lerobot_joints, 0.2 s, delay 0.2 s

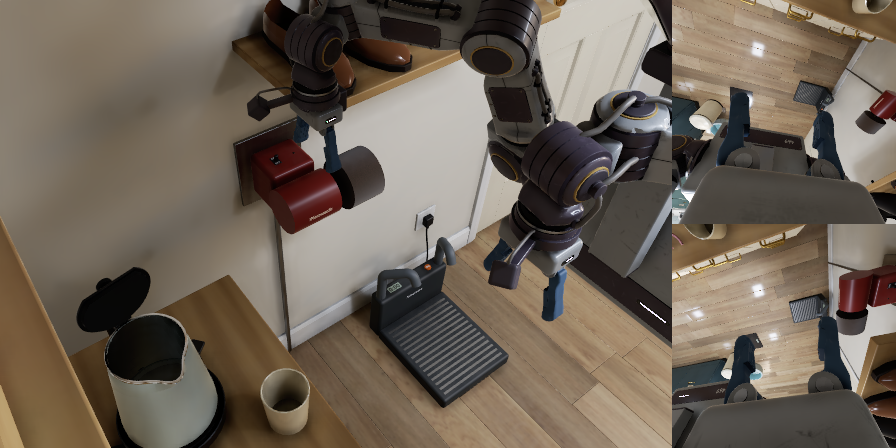R joints 156 -4 -60 89 -71 -66 13, 332 -387 1247, 0 0 -100, 0 -100 0, 72. L joints 168 -9 50 79 43 -85 7, 311 -5 1296, 0 0 -100, 0 -100 0, 72. Torso joints 708. Base. Camera 735 217 1842, -41 -56 -72, -81 59 0
{"right_j1.pos": 156.3, "right_j2.pos": -4.1, "right_j3.pos": -59.7, "right_j4.pos": 88.9, "right_j5.pos": -71.2, "right_j6.pos": -66.3, "right_j7.pos": 12.6, "right_grip.pos": 100, "left_j1.pos": 168.0, "left_j2.pos": -9.1, "left_j3.pos": 49.5, "left_j4.pos": 78.9, "left_j5.pos": 42.8, "left_j6.pos": -85.2, "left_j7.pos": 7.4, "left_grip.pos": 100, "t1.pos": 708.1, "forward.pos": 0.0, "left.pos": 0.0, "turn_left.pos": 0.0}

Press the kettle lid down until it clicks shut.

{"right_j1.pos": 156.3, "right_j2.pos": -4.2, "right_j3.pos": -59.8, "right_j4.pos": 89.0, "right_j5.pos": -71.2, "right_j6.pos": -66.3, "right_j7.pos": 12.5, "right_grip.pos": 100, "left_j1.pos": 168.0, "left_j2.pos": -9.1, "left_j3.pos": 49.6, "left_j4.pos": 79.0, "left_j5.pos": 42.8, "left_j6.pos": -85.1, "left_j7.pos": 7.5, "left_grip.pos": 100, "t1.pos": 708.1, "forward.pos": 107.3, "left.pos": 0.0, "turn_left.pos": 0.1}
